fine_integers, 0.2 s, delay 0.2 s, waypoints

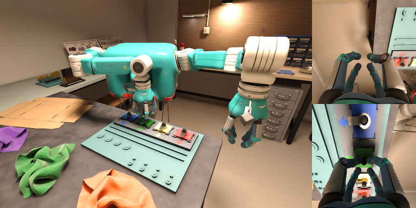R 395 126 868, 0 0 -100, -47 88 0, 23, tips 0 -17 123, 18 0 123, 0 19 123, -18 0 123. L 584 447 944, 1 -1 -100, 47 -88 2, 24, tips 0 19 123, 19 0 123, 0 -18 124, -19 0 123. Base. Camera 954 319 1221, -86 -22 -46, -23 97 -3
39518,12650,86839,7576,-30473,-37,2334,0,-1725,12315,1799,0,12328,0,1949,12276,-1839,0,12316,58361,44688,94417,30337,7493,162,2371,0,1887,12283,1860,0,12335,0,-1824,12353,-1862,0,12336,0,0,0

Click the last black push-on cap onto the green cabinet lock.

39515,12614,87298,7325,-30541,-48,753,0,-774,12312,907,0,12350,0,1220,12277,-946,0,12340,58388,44631,94472,30408,7628,30,2370,0,1945,12294,1847,0,12338,0,-1860,12311,-1850,0,12339,-49,0,1
